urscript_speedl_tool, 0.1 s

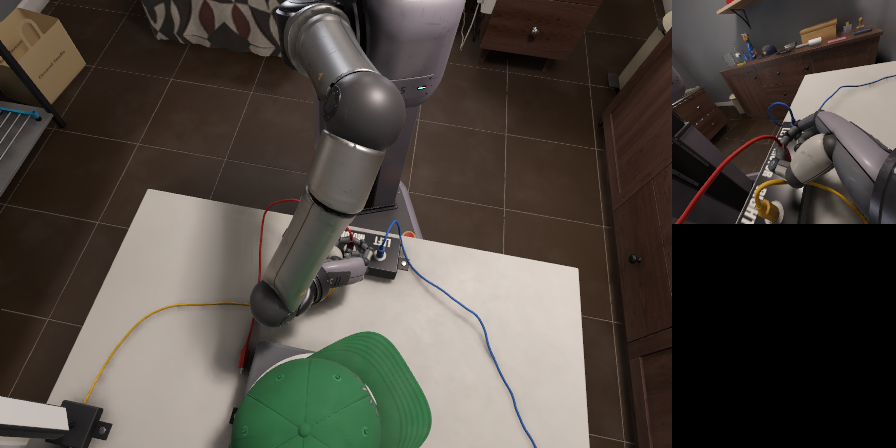R 41 686 332, 12 45 88, 97 14 -20, 0, tips 15 31 89, 16 44 91, 6 38 52, -9 36 47. Base. Camera 755, 2 89 46, 100 -2 0

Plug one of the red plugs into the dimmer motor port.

speedl(in_tool([-0.010, 0.003, 0.011, 0.00, 0.00, 0.00]), a=5)
rq_move(253)
set_thumb([0.000, 0.000, 0.000])
set_index([0.000, 0.000, 0.000])
set_middle([0.000, 0.000, 0.000])
set_ring([0.000, 0.000, 0.000])
set_base([0.000, 0.000, 0.00])
